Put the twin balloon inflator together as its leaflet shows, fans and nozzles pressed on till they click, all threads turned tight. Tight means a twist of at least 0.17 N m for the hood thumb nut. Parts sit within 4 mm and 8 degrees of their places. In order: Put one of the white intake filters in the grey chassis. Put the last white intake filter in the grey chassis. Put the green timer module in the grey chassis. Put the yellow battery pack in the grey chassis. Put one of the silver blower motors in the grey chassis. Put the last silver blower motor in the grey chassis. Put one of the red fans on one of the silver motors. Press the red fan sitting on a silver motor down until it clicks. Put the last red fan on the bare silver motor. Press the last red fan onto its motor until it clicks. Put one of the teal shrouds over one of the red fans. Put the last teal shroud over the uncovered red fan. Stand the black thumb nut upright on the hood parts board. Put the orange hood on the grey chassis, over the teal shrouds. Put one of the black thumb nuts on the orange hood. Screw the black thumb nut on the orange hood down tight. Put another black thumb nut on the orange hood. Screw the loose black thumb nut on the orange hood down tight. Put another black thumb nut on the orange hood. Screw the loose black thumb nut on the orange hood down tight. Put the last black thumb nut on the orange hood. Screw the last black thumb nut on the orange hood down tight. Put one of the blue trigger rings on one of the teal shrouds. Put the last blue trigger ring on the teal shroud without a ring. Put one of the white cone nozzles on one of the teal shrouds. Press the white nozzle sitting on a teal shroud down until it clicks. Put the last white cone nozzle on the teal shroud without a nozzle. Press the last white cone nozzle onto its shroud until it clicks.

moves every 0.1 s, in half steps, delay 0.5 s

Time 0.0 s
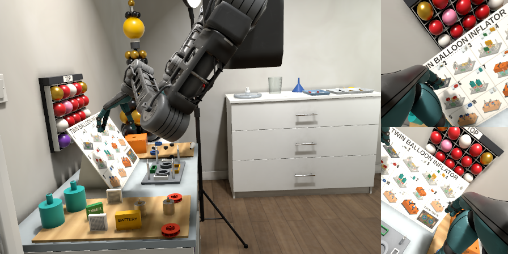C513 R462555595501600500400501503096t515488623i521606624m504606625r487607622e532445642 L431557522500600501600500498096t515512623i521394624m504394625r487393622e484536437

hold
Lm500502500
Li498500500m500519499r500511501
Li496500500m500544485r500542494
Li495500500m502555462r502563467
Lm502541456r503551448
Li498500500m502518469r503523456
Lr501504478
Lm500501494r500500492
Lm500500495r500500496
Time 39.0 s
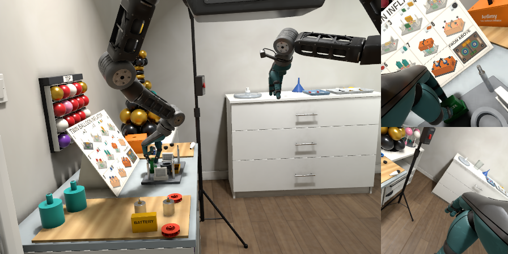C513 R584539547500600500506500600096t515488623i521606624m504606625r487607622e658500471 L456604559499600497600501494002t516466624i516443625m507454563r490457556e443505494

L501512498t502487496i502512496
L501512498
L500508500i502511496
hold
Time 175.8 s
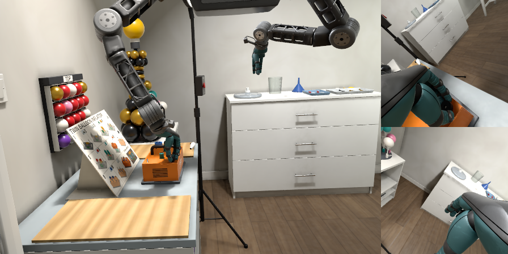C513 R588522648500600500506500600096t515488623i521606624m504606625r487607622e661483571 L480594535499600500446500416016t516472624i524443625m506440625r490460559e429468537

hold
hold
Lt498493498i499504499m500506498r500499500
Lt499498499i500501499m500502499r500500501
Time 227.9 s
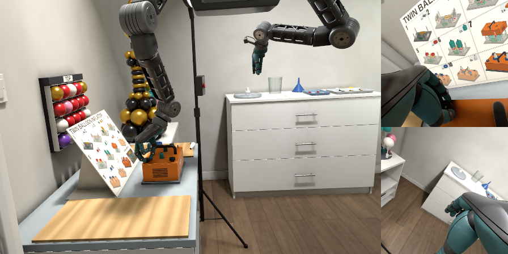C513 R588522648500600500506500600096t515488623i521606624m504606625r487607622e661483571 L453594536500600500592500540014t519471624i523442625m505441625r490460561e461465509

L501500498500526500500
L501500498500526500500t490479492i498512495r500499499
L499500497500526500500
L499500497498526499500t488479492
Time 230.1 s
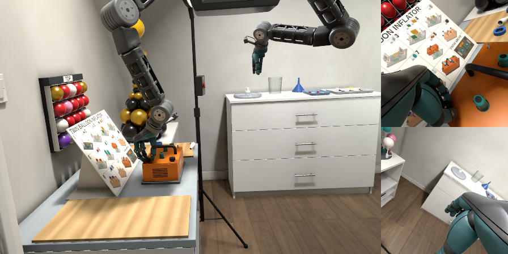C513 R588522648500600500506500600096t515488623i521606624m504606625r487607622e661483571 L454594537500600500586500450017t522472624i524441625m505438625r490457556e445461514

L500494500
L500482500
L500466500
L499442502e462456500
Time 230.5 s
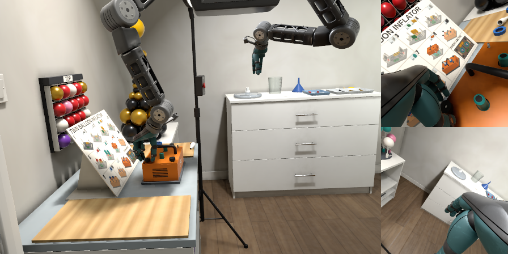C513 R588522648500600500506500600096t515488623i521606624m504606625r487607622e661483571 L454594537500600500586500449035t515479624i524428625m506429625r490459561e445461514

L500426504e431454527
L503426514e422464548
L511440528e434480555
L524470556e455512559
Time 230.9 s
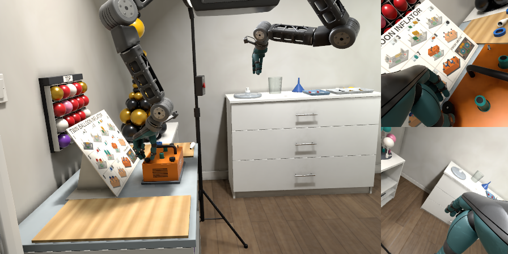C513 R588522648500600500506500600096t515488623i521606624m504606625r487607622e661483571 L454591537500600500586500449033t515477624i524429625m506430625r490460566e445460514

L533500585m501500500e474540559
L539520606e498554544
L543526611500502500500e516556527
L545528612e528558520
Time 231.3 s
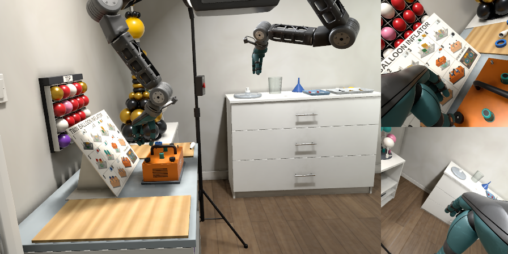C513 R587522648500600500506500600096t515488623i521606624m504606625r487607622e661483571 L454576539500600500586500449033t515477624i524429625m506430625r490460566e433452518

L544528613e533560523
L544528613e540562523
L544526613e548564521
L544526613500502500500
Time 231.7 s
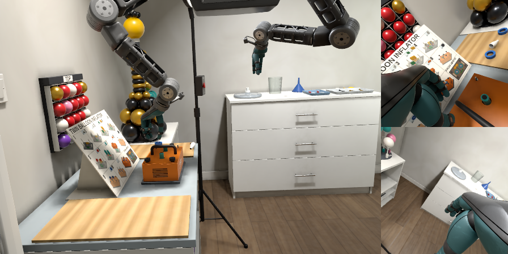C513 R587522648500600500506500600096t515488623i521606624m504606625r487607622e661483571 L461577557500600500586500449033t515477624i524429625m507430625r490460566e427458530

L544526613
L544526613
L545528612e552560559
L543528611e552554567
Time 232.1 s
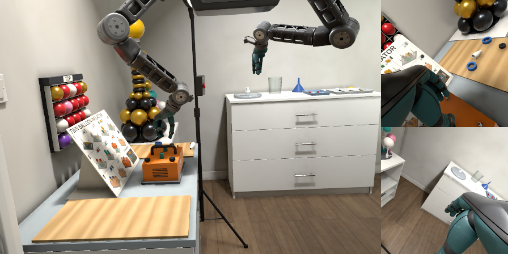C513 R587522648500600500506500600096t515488623i521606624m504606625r487607622e661483571 L471582581500600500586500449033t515477624i524429625m507430625r490460566e434471534

L542526612e557550570
L545526612500502500500e561544575
L545526612e563538580
L542526612
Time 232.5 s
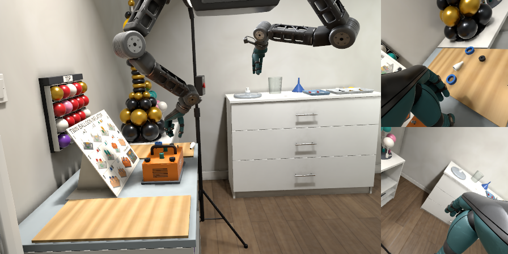C513 R588522648500600500506500600096t515488623i521606624m504606625r487607622e661483571 L481588606500600500585500448033t515477624i524429625m507430625r490460566e445484542

L541528607
L536536589e563512587
L527544565e553504581
L511542535
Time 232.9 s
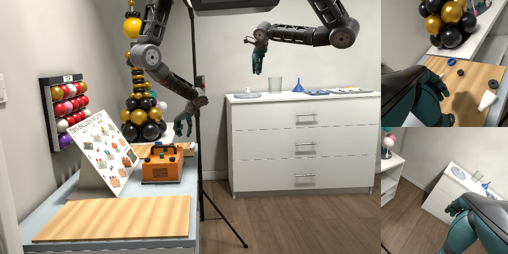C513 R588522648500600500506500600096t515488623i521606624m504606625r487607622e661483571 L490594629500600500585500447033t515477624i524429625m507430625r490460566e458495557

L504534512
L501520498
hold
L498500499
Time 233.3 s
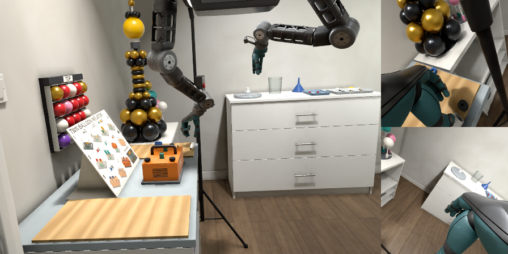C513 R588522648500600500506500600096t515488623i521606624m504606625r487607622e661483571 L498601650500600500585500447033t515477624i524429625m507430625r490460566e472500575

hold
hold
L500502500
L499512502
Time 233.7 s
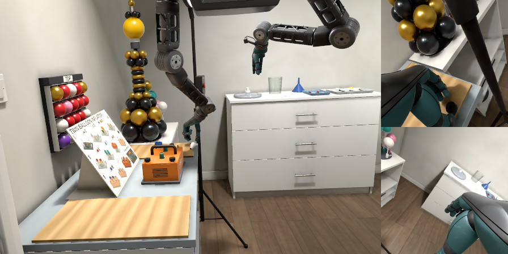C513 R588522648500600500506500600096t515488623i521606624m504606625r487607622e661483571 L500607653500600500585500447033t515477624i524429625m507430625r490460566e479500584

L497522505t500496500i500503500m500504500
L497526505
L496522502i500504500m500504500
L500514500t500497500i500504500m500504500
L500506500m500504500
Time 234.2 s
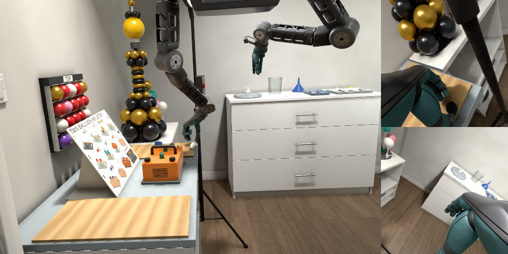C513 R588522648500600500506500600096t515488623i521606624m504606625r487607622e661483571 L499607653500600500585500447033t515477624i524429625m507430625r490460566e479500584

Lt500497500i500504500m500504500
Li500504500m500504500
Lt500502500m499500500
Li500504500m500499500
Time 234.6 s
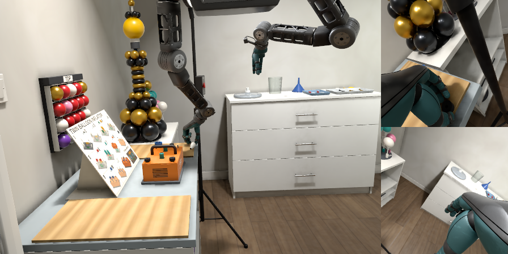C513 R588522648500600500506500600096t515488623i521606624m504606625r487607622e661483571 L499612654500600500585500447026t515474624i524432625m507433625r490460566e482500587

Li500504500
Li500504500
Li500504500
Lt500498500i499500500m500501500
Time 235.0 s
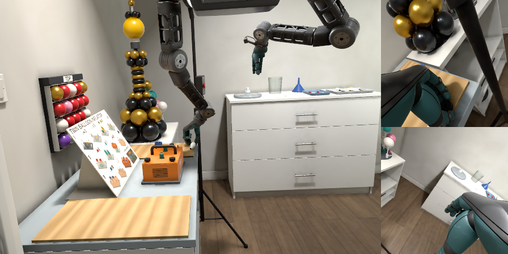C513 R587522648500600500506500600096t515488623i521606624m504606625r487607622e661483571 L499613654500600500585500447020t516472624i524437625m507437625r490460566e483500588

Lt500493499i499501499m499503499r500500499
Lt500494499r500500497
Li500503499
Li500504499m500502499r500500497
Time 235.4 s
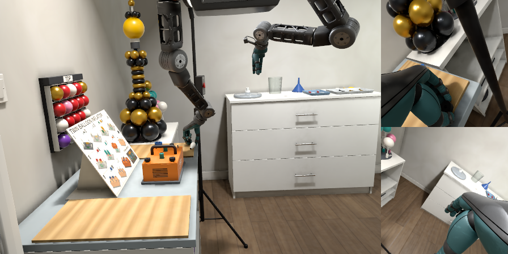C513 R588522648500600500506500600096t515488623i521606624m504606625r487607622e661483571 L499613654500600500585500447021t515475624i524441625m507436625r490460566e483500588

Lt501495499m500503499r500500497
Lt501493499i499504499
Lr500500497
L500496500i499504499m500503499
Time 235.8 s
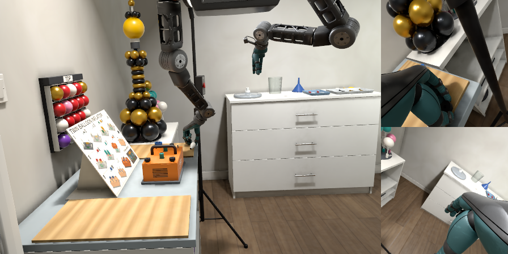C513 R588522648500600500506500600096t515488623i521606624m504606625r487607622e661483571 L499613654500600500585500447018t515473624i524441625m506438625r490460564e483500588

L500484500t501493498i499505498r500499498
L498470499r500499498
L498448499
L499432490500498500500
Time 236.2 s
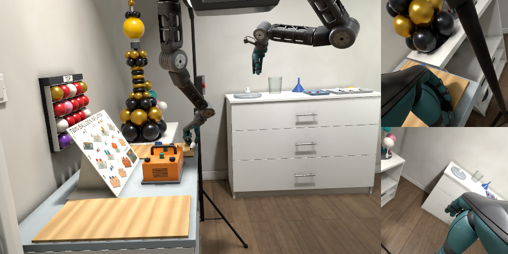C513 R588522648500600500506500600096t515488623i521606624m504606625r487607622e661483571 L499613654500600500585500447017t515473624i524442625m506439625r490460561e483500588

L492436464500492500500t501492498i499505499m500503499r500499499
L484450435500486500500t501490498m500504499e453496437
L478464408499482502500t501489498i499506499r500499499e455492429
L474474391499478502500i499506498m500505499e463488420
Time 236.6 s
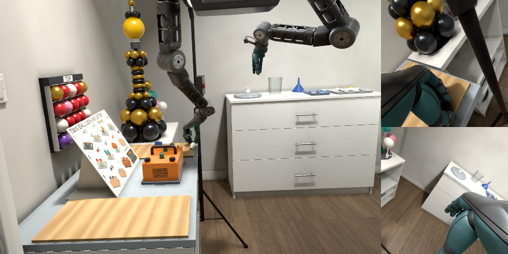C513 R588522648500600500506500600096t515488623i521606624m504606625r487607622e661483571 L499609654500600500585500447017t515472624i524442625m506439625r490459558e480500585

L474480381500476500500m500505498e468484416
L475480380500476500500e470480417
L473478383499476502500e473476419
L474478384499474502500e476470423
